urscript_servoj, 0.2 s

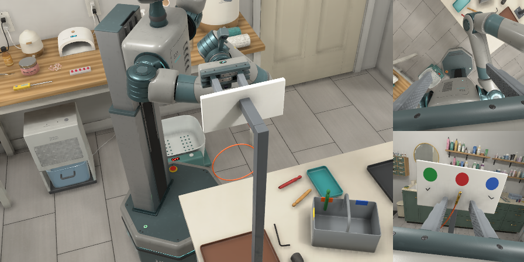R joints 81 -11 25 132 122 86 -40, 494 -543 655, 51 -85 -8, -86 -51 0, 50. L joints 162 -1 -109 63 -17 110 -116, 357 -67 734, 0 0 -100, 0 -100 0, 128. Torso joints 689. Camera 703 -1360 1350, -28 69 -67, 95 31 -7
servoj([1.4083, -0.1940, 0.4354, 2.3030, 2.1216, 1.5055, -0.6929]) # right
rq_move(155) # right
servoj([2.8349, -0.0101, -1.9097, 1.0972, -0.3034, 1.9142, -2.0284]) # left
rq_move(0) # left
set_torso([0.689])

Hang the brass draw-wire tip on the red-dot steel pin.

servoj([1.4014, -0.1908, 0.4075, 2.3187, 2.1076, 1.5316, -0.6902]) # right
servoj([2.8349, -0.0097, -1.9097, 1.0986, -0.3034, 1.9132, -2.0281]) # left
